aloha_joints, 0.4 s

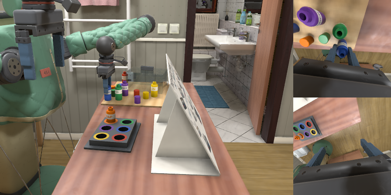R joints 10 113 6 99 116 -102 11, 557 -684 317, 0 0 -100, 0 -100 0, 110. L joints 107 25 -95 131 104 -82 104, 472 -53 61, 0 1 -100, 0 -100 -1, 32. Torso joints 468. Camera 882 -1206 453, -18 93 -34, 98 19 1
[1.874, 0.439, -1.654, 2.289, 1.807, -1.432, 1.824, 0.29, 0.182, 1.980, 0.109, 1.725, 2.023, -1.783, 0.188, 1.00, 0.468]

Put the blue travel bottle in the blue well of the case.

[1.890, 0.433, -1.643, 2.276, 1.826, -1.432, 1.818, 0.26, 0.183, 1.980, 0.109, 1.724, 2.023, -1.784, 0.187, 1.00, 0.467]
